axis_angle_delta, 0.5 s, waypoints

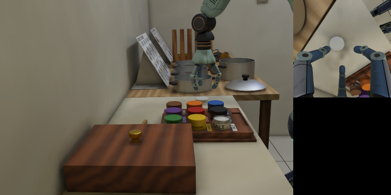R 352 -151 76, 1 1 -100, -35 94 1, 69, tips 0 -43 147, 37 21 147, -37 21 147. Base. Camera 300 1046 367, 23 -93 -27, -97 -23 -6

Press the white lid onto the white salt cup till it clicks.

position: 0.5 -2.1 -2.9; rotation: -0.98 -0.18 0.01 0.6; gripper: 6.9; thumb: 0.0 0.0 0.0; index: 0.0 0.0 0.0; middle: 0.0 0.0 0.0
base: 0.0 0.0 0.0
